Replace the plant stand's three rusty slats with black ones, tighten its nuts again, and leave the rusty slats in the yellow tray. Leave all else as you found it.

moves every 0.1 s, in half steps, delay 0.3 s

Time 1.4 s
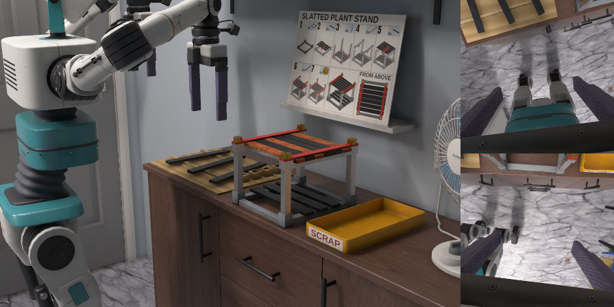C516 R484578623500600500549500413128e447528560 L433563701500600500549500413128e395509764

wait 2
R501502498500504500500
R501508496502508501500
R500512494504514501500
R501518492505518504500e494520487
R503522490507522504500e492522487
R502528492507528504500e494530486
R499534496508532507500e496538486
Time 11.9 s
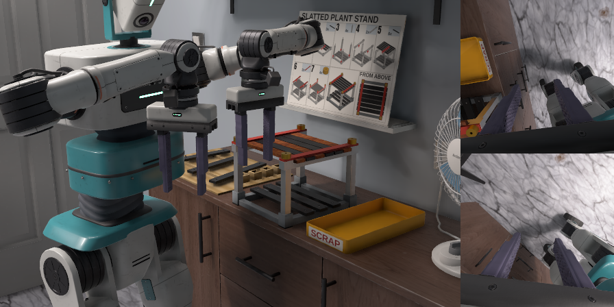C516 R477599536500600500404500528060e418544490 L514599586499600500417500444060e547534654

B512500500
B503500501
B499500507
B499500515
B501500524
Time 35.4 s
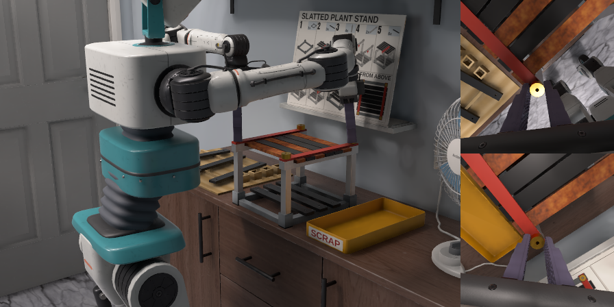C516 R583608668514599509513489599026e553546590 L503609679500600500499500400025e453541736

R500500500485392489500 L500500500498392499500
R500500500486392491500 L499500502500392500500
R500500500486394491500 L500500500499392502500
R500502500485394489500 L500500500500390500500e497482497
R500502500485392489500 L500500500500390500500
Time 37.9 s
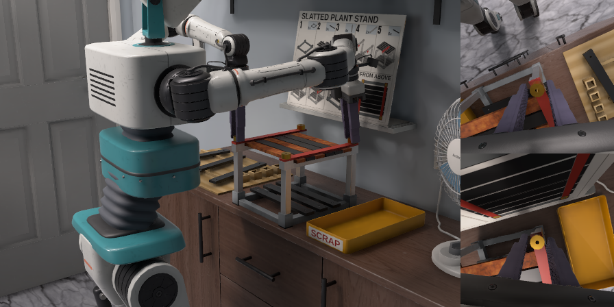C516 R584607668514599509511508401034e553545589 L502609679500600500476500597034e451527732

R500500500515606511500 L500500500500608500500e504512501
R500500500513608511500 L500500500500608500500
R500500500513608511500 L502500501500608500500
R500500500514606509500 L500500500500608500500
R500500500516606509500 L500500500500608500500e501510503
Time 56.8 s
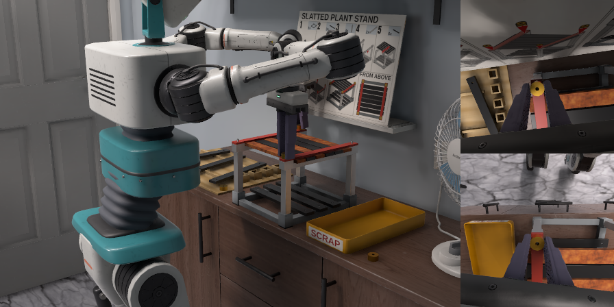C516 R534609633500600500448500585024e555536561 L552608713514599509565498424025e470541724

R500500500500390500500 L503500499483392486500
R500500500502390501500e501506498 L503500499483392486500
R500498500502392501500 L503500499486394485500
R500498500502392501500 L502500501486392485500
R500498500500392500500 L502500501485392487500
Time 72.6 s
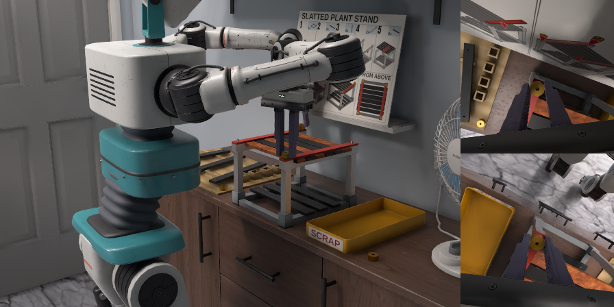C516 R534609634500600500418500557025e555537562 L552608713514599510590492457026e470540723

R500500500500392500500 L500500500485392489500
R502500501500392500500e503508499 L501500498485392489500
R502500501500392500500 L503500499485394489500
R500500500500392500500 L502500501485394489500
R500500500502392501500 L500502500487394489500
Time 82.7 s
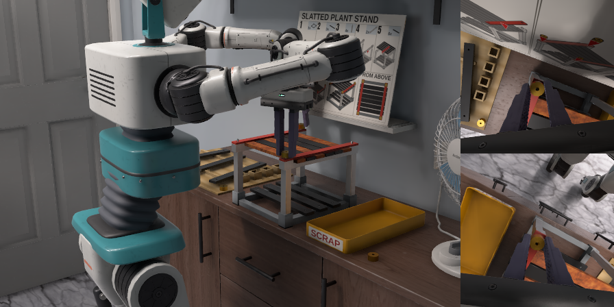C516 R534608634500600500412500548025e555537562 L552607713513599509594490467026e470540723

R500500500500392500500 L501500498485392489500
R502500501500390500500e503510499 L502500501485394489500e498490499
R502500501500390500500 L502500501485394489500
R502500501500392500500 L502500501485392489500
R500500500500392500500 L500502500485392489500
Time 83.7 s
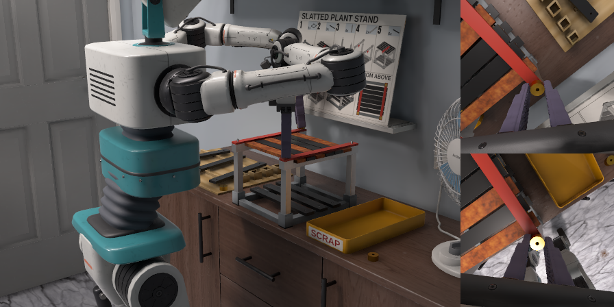C516 R534608634500600500500500400025e557544562 L552607713514599510483493598026e470537723

R500500500500392500500 L500500500484394491500
R500500500500392500500 L501500498485394489500e499488497
R500500500500398500500 L503500499485400489500
R500496500500436500500 L503494499490438491500
R502490501 L503490499
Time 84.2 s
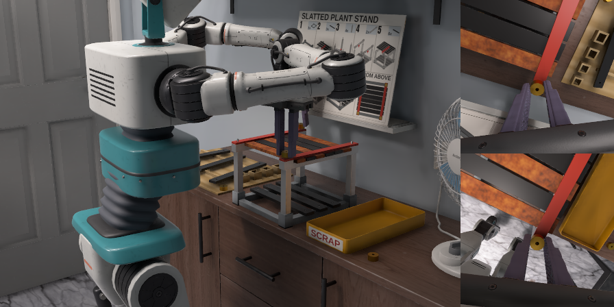C516 R534608634500600500586500449024e557546562 L552607713513599510407508537024e470536722

L500492500499498497500
hold
hold
hold
R500488500500502500500 L500496500502504501500
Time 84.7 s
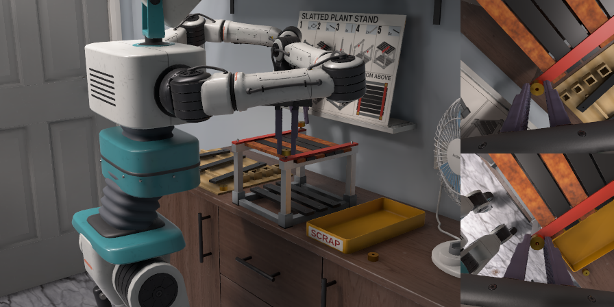C516 R534607634500600500599500484024e557547562 L552606713514599509401514500024e469534722

R503478497500504500500 L500490500502510501500
R518476485500510500500 L497482501503528503500
R534480471500516500500 L493478502507546504500
R554488454500518500500 L481480500508558507500
R571496441498520499500e490500434 L467488498508568509500
R577500436498522499500e486502426 L454494498505574510500
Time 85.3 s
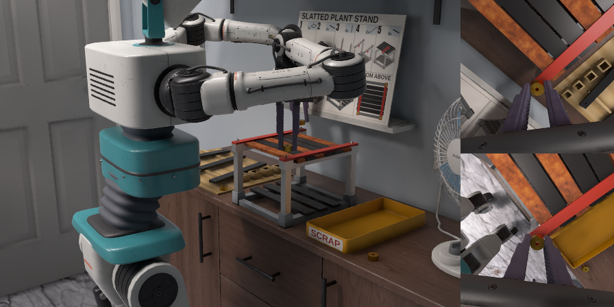C516 R535604633500600500598500482024e557546560 L552604713514599509401513506024e469533722

R579500437500524500500e483506434 L444498499505580512500
R580500435500526500500 L437500499506586513500
R580500433499526497500 L435500498507592511500
R580500435499526497500 L434502498505596510500e453500529
R577502436498528499500 L433502500505598512500
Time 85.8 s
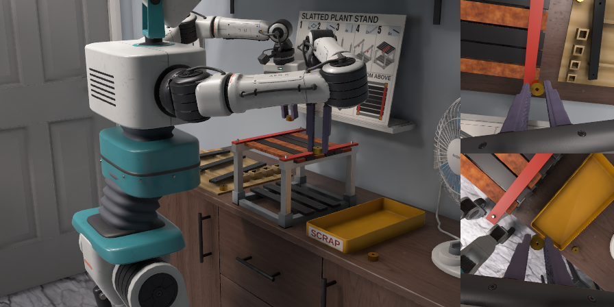C516 R555602617499600501592501461024e554546542 L542601713511599507429503570024e462532728

R578506435498528499500 L435500500505600512500
R577516436499526497500 L435500498503602511500
R568538444501524498500 L435504498501604511500
R557562453501524498500 L435510498501604511500
R539582470499522497500e495518490 L439520499499604508500e458514518
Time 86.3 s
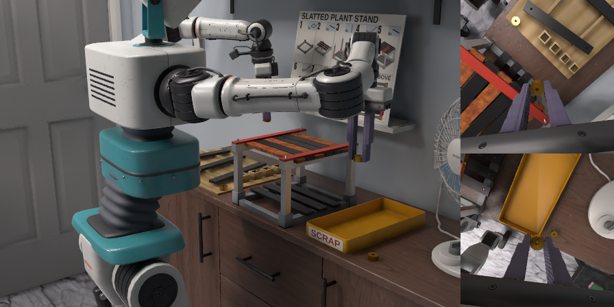C516 R577603599499600500579501438024e550549531 L524601712507600505513495599024e449533736

R521594486498520499500e498522493 L444530499498602508500
R508600494500518500500e499526497 L452540499498600506500
R503602499501516498500e500524500 L460548500499598504500
R500600500501510498500e499528502 L473554500501594503500
R499598502e503530509 L484560499502588501500
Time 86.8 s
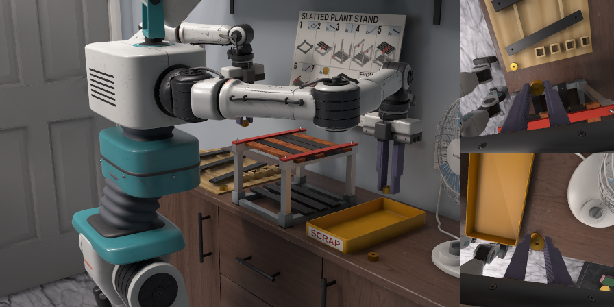C516 R590621588499600500564500423024e548554527 L507605711502600500590498543024e437538741

R499586502500502500500 L494564500500582500500
R499570502 L498564499500578500500
R500548500 L500562500500570500500
R500532500 L500562500500562500500
R500522500 L500562500500548500500
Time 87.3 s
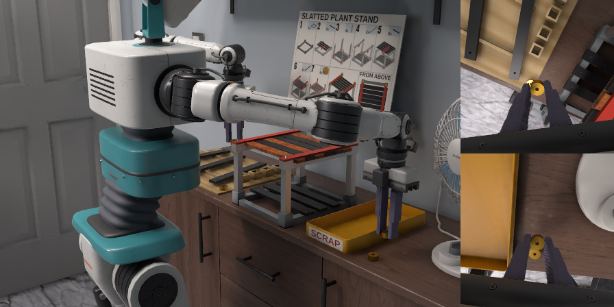C516 R591648588500600500557500418024e549562529 L500621711500600500591500459024e432546744

R500518500 L500562500501534498500
L500558500501518498500e506520500
L500554500e509514499
L500546500
L500538500
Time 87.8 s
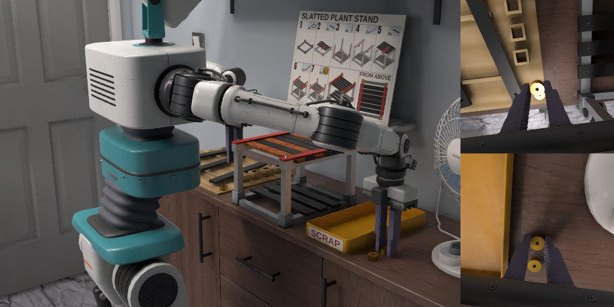C516 R591657588500600500557500418024e549566531 L500639711500600500558500419024e434554744

L502530501
L500526500
L500522500
R500502500500500500518 L500518500500500500518
L500510500
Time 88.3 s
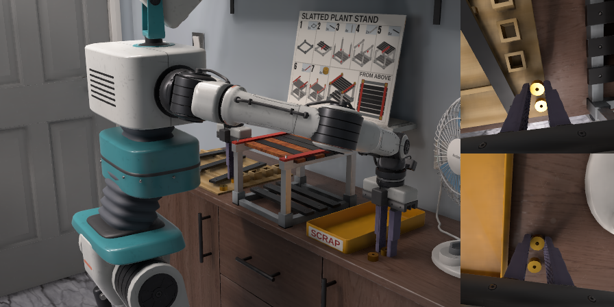C516 R591658588500600500557500418024e549566531 L500651711500600500556500417024e437558743

hold
hold
hold
hold
R500496500 L500498500
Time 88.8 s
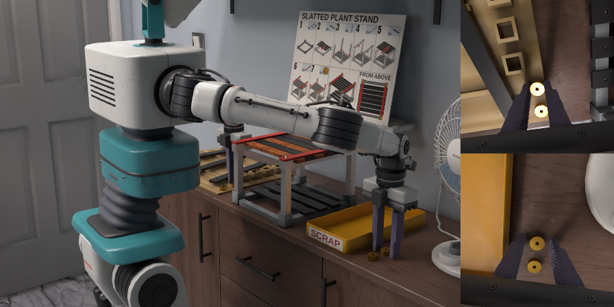C516 R591658588500600500557500418042e549566531 L500654711500600500556500417024e437560743

R500488500 L500488500
R500476500 L500474500
R500456500 L500452500
R500436500 L500432500
R500416500 L500412500
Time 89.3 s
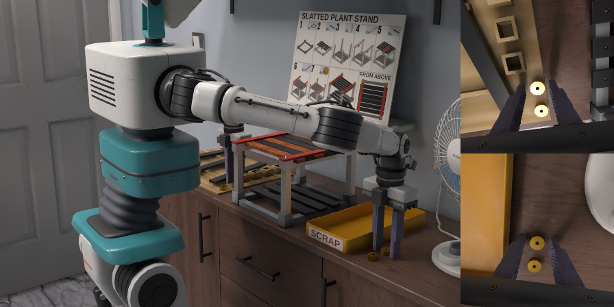C516 R591657588500600500557500418042e549566530 L500654711500600500556500417042e437560743

R500404500 L498400499
R498398499 L499396502e487452500
R500398500 L500396500
R500400500 L503396497
R497400503e501466504 L509400492499500502493
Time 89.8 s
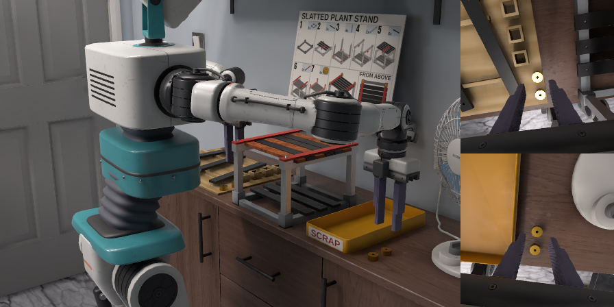C516 R591637588500600500557500418042e548560527 L500633711501600500556500417042e433552744

R491402514 L524406483
R483408528 L541418469
R470426547 L561440454
R457446564 L575464444e582466461
R448468576 L571486447e578478460
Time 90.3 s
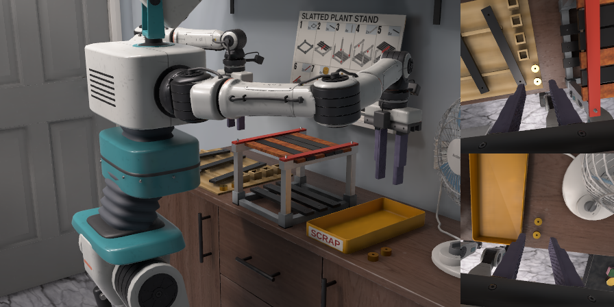C516 R590609589500600500557500418042e548551527 L502605709500600500556500417042e435540742

R447486582 L561498454
R443500587 L544504468
R443504587502500501494 L527502481
R442504584 L511502491
R442504584e512486567 L503500497
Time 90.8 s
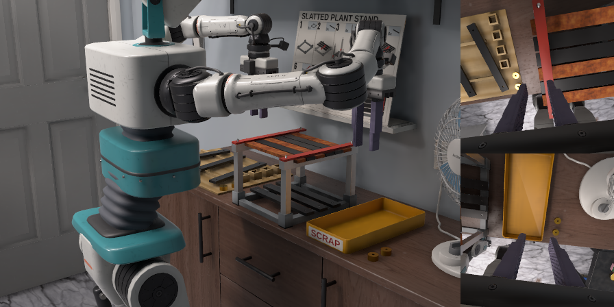C516 R578596607500600499557499418042e553545539 L520596696499600500556500417035e455533732

R444504585
R447504582
R452506573
R459504562
R471502543
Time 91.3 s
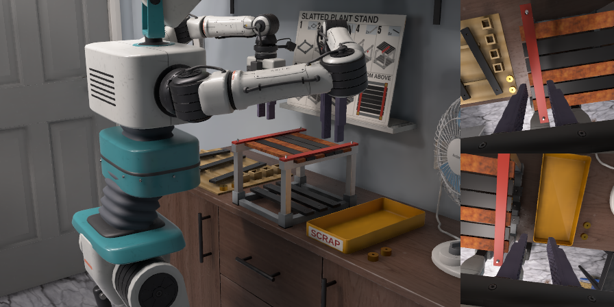C516 R562597630500600500557500418036e556543557 L524596693500600500556500417035e459533730

R481500526
R493500510
hold
hold
R500500500
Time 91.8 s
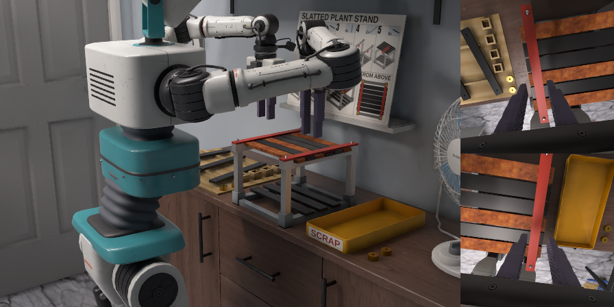C516 R551598645500600500557500418036e556542571 L524596693500600500556500417035e458533730

R500502500 L500502500
R500508500 L498510499
R498516499 L497520497
R497532497 L497536497
R497542497 L495548496
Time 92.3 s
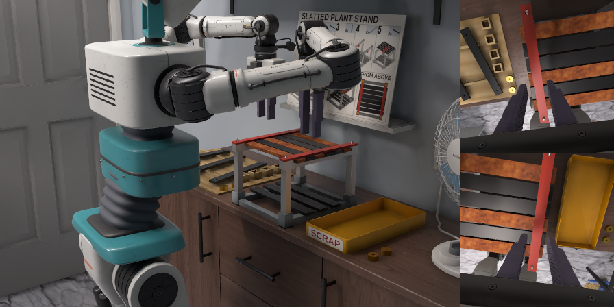C516 R551598645500600500557500418036e556542571 L524596693500600500556500417035e458533730

R497542497 L495546496
R498534499 L497538497
R498526499 L499530497
R500518500500500500464 L500520500500500500465
R500510500 L500510500
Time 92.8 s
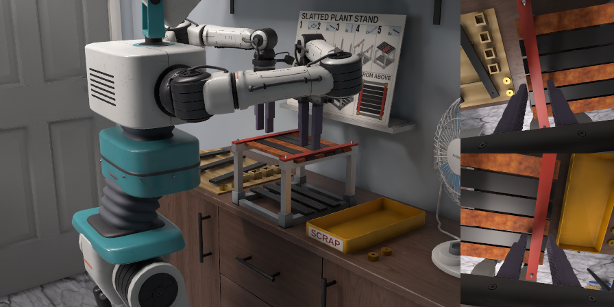C516 R551607645500600500557500418036e557546570 L523607692500600500556500417035e459538732

R500504500
hold
hold
hold
R500500500
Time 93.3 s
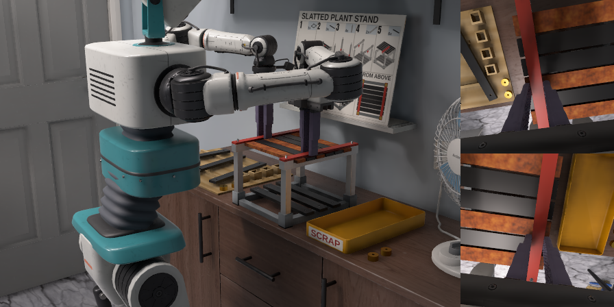C516 R550611645500600500557500418021e557549570 L523611692500600500556500417021e459540732

R500496500 L500494500
R500490500 L500488500
R500482500 L500484500
R500480500 L499480502
R502472494500504500500 L494472511500498500500
R506468487500512500500 L486468523
R511476472500532500500 L472480550500496500500e455490523
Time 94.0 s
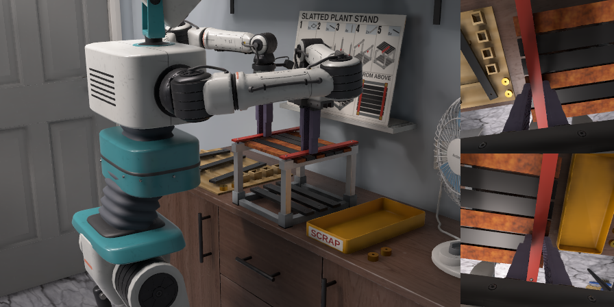C516 R550609645500600500557500418021e557548570 L523609692500600500556500417021e459539732

R518490457498550499500e499488458 L457498576500496500500e435498534
R522496450498558499500e497490449 L449506589500494500500
R521498448500562500500 L446514590502494501500
R521500446500564500500 L454536580501494503500
R524500445500562500500 L463564564
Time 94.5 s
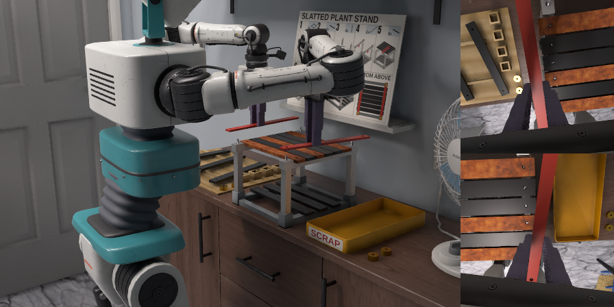C516 R553603639500600500536500407021e557544564 L516604703501600499559499419021e449537737

R524500445499562502500 L480588538500498500500
R523500447497562501500 L493600515
R523500447498562499500 L499604502e503534503
R523500447500562500500 L500604500e515532499
R523504447500562500500 L501590498
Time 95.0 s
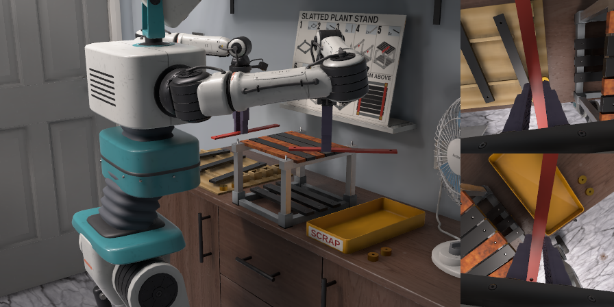C516 R559603625500600501483501401021e555545549 L505614721500600499562500421021e433546743

R526510445498560499500 L500574500
R532520439498542499500 L500552500
R538532428500524500500e475510446 L500532500
R543544424 L501520498
R547552425 L500518500
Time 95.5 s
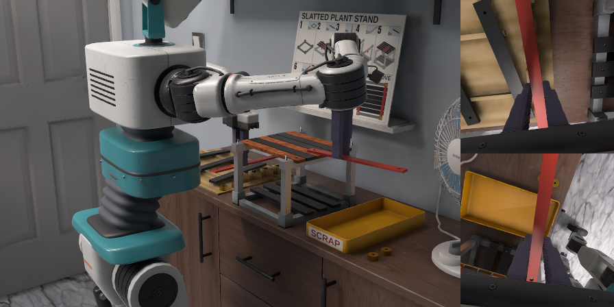C516 R566604609500600500426500433021e552546536 L505643722500600499562500422021e436555743

R550558423498500499500
R550556423 L500502500
R548556423
R550552423
R553542420
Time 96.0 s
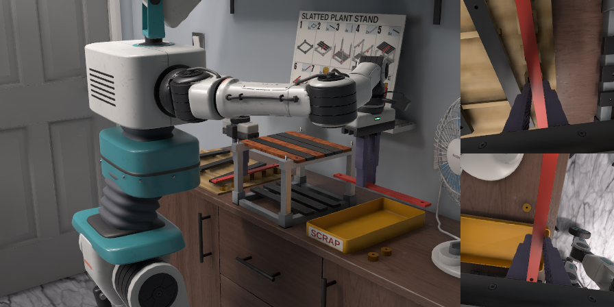C516 R579616588499600500419500441021e545551522 L505649722500600500562499422021e437558743

R556534417
R557532420
R553536425
R537562449
R519586474e511514512
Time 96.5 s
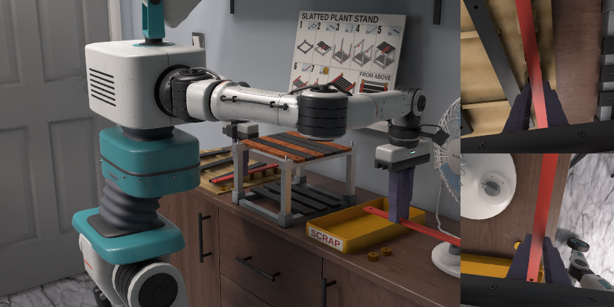C516 R592628569499600500419499441021e539556515 L505649722500600499562499422021e437558743

R507588492e510514514
R503572499e507514511
R499552502
R499534502
R499522502
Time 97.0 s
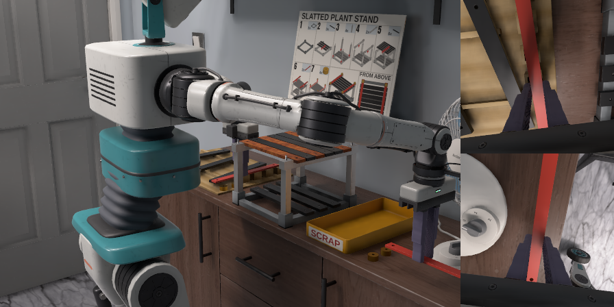C516 R602647554499600499419499441021e541559517 L505649722500600499562499422021e437558743

R500516500
R500508500
hold
hold
hold
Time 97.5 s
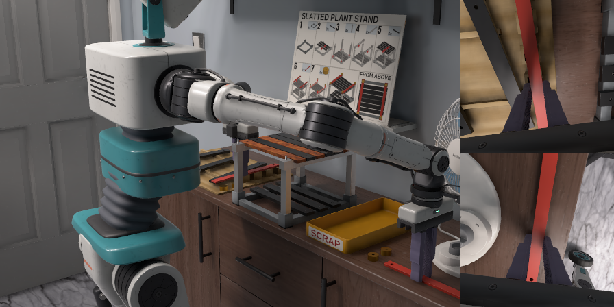C516 R602657555500600500419500441021e542562519 L505649722500600499562499422021e437558743

R501502498500500500511 L500500500500500500511
hold
hold
hold
hold
hold
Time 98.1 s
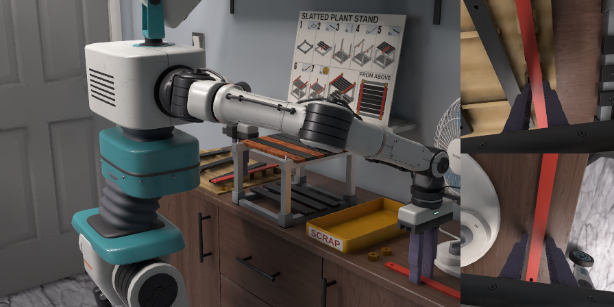C516 R602658554500600500419500441032e542562519 L505649722500600499562499422021e437558743

R499494502 L500498500
R499482502 L500492500
R500460500 L500482500
R500436500 L500472500
R499418504 L500458500
R495404509 L499446497
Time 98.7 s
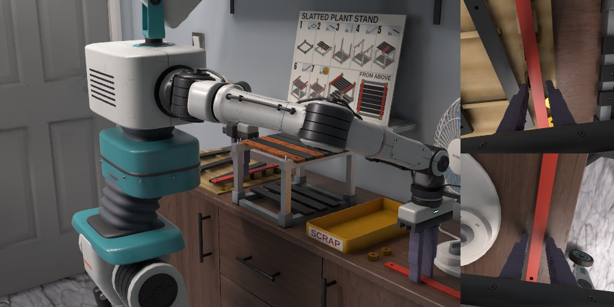C516 R602656555500600500419500441032e542561518 L505649722500600499562499422032e437558743

R481412527 L497440491495498496500
R460438552 L493442481486494491500
R447460573 L490444472475484486500
R442470584 L488448465468466483500
R444466585e515486518 L487448460462450488500e427496504
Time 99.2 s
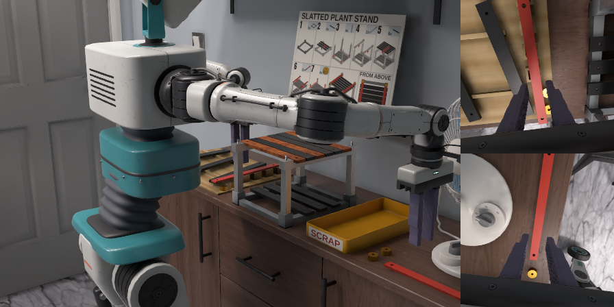C516 R600634557500600500419500441032e539556514 L505636721502600498563497422032e433553744

R447456582 L486448458456442492500
R450448578 L488448458453436497500
R450444577 L486452458448432506500
R452442577 L490460459443432513500
R450444577501502503500 L496472461440432518500
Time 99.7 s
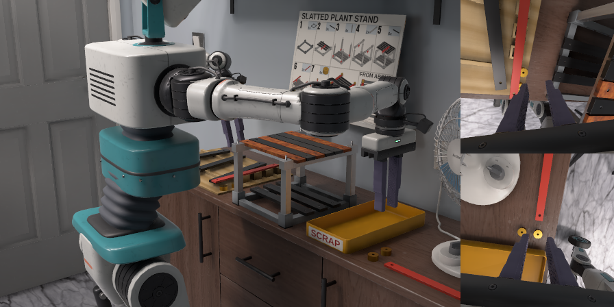C516 R586624577501600500419500441032e542553518 L502623712518595475581471448032e414552746

R450448578e526470550 L502482467435430525500
R447454580 L503490476431432531500
R444464583500500500500 L505496483428436536500
R439476586 L507498483426440541500
R437486587500500500510 L507498483423448543492
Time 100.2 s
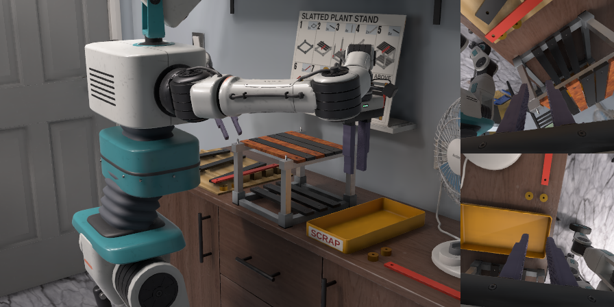C516 R571607600500600500419500442032e549548529 L500611700538574444592478533032e400555744

R437494585 L505500485423454545500e500510500
R437496587502502501500 L507502485422462547500e510508503
R437494587 L509502484423470545500
R437494587e503482589 L509504486426476541500
R435494586e496480591 L508504488430482541500
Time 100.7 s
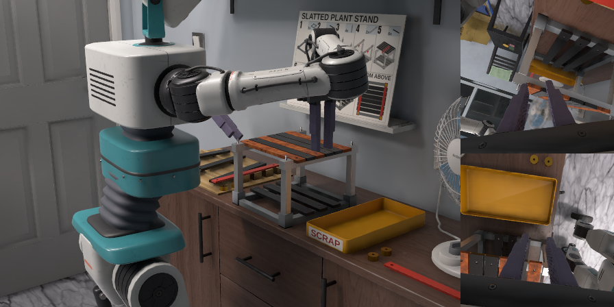C516 R554601624501600499419500442032e555542550 L501611696550544425555550567032e396559742

R435496584 L507504492437488539500
R437496587 L506504494447494535500
R440494582 L504502495460496525500
R446494571 L501500496477498514500
R457496556502502501500 L501500498490500505500
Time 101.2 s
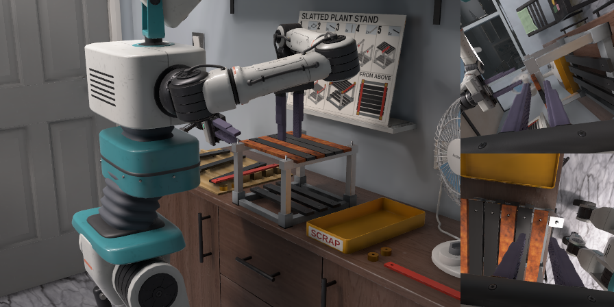C516 R535600648500600500418500443042e555538576 L504612692556510418513597521024e403565744

R474498536 L501500498
R488500519 L501500498500500500500
R496500507
hold
hold
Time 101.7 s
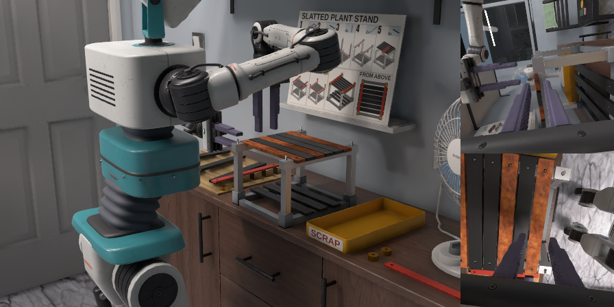C516 R523599664500600500418500443042e549536595 L504612692557500418500600500024e406568744

hold
L504500495
L507500490
L512500483
L515500480
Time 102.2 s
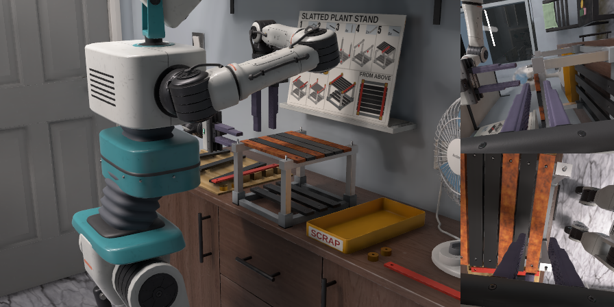C516 R522599666500600500418500443042e549536596 L504612691557500418500600500024e406568744

L514500481500498500500
L511498487
L504500493
hold
hold
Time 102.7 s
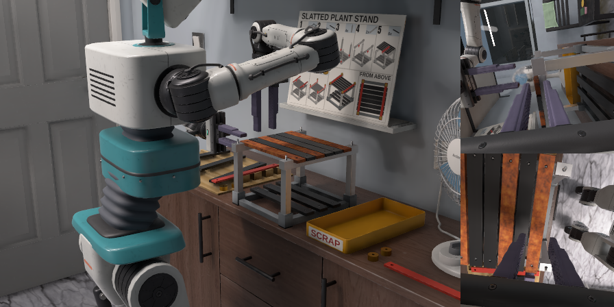C516 R522599666500600500418500443042e549536596 L508612687557500418500600500024e408569744

L500500500500500500476
hold
hold
hold
hold
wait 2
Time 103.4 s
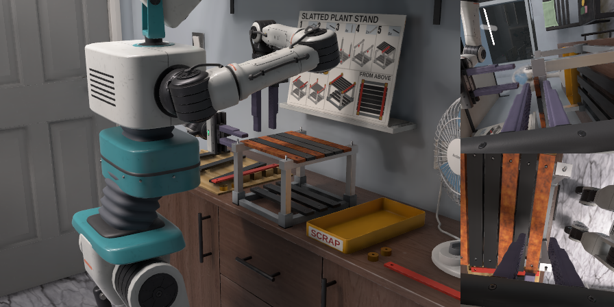C516 R522599666500600500418500443042e549536596 L508612686557500418500600500023e408569744

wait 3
L500498500
L500492500
L499484502
L500482500
L500482500
L500488500
hold
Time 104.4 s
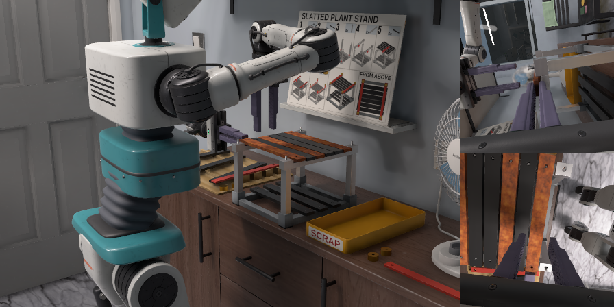C516 R522599666500600500418500443042e549536596 L508611686557500418500600500008e407568744

hold
R503510497
R507522492500498500500
R510536488
R510544488
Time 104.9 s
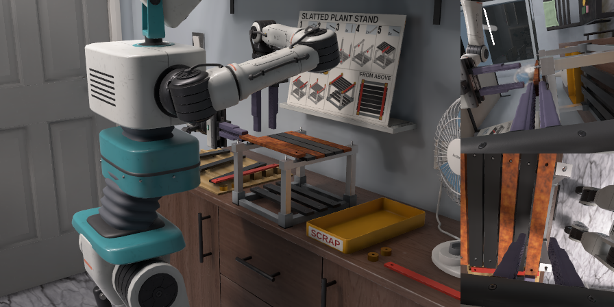C516 R522599666500600500418500443042e549536596 L508608686557500418500600500008e406567744

R507538492
R503526497500500500460
R501514498500500500460
R500504500500500500460
hold
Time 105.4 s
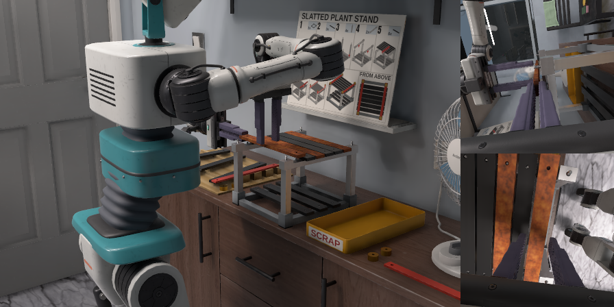C516 R524608663500600500418500443042e551541593 L508608686557500418500600500008e406567744

R500498500500500500464
hold
L500500500500500500516
hold
hold
hold
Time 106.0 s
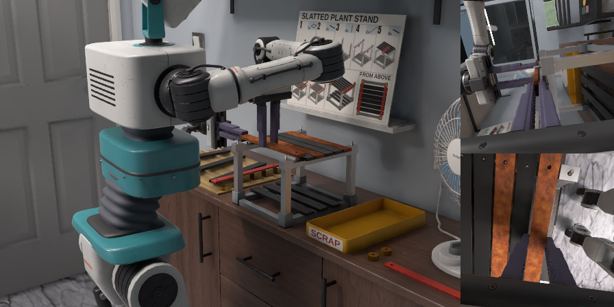C516 R524609663500600500418500443029e551542593 L508608686557500418500600500008e406567744

hold
R500500500
hold
L496500505
L493500510
L488500517
R500498500 L486500523
